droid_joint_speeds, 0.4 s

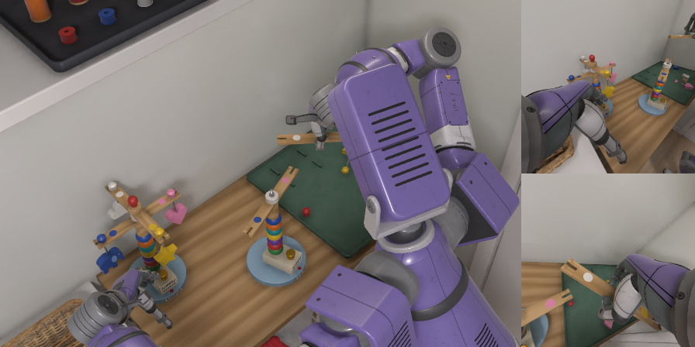R joints 152 45 -98 128 94 -113 124, 394 -183 336, 0 0 -100, 65 -76 0, 11, tips 18 28 107, 18 65 108, 6 45 63, -10 43 56. L joints 97 86 -62 98 127 -73 -9, 423 322 267, -25 -43 -87, -87 50 0, 96, tips 15 12 123, 21 -106 124, 4 -106 125, -13 -107 122. Torso joints 461. Base. Camera -219 680 1344, 47 -50 -72, -77 -63 -6

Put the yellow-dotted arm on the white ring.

[0.04, -0.93, -0.43, -0.64, 0.42, 0.20, 0.85, 1.00, 0.000, 0.000, 0.000, 0.000, 0.000, 0.000, 0.000, 0.000, 0.000, 0.000, 0.000, 0.000, 0.00, 0.00, 0.00, 0.00, 0.00, 0.00, 0.00, 0.00, 0.000, 0.000, 0.000, 0.000, 0.000, 0.000, 0.000, 0.000, 0.000, 0.000, 0.000, 0.000, 0.000, 0.000, 0.000, 0.000]
